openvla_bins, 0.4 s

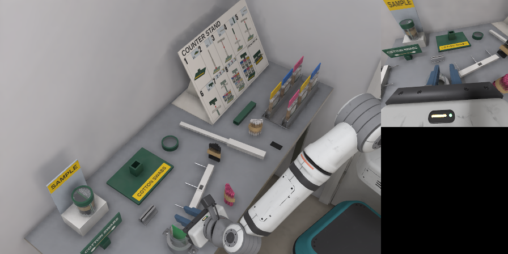R -19 239 1080, -61 -9 79, 69 -55 47, 25. Camera 1827, -1 -66 -75

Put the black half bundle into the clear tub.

143 89 154 127 169 172 160
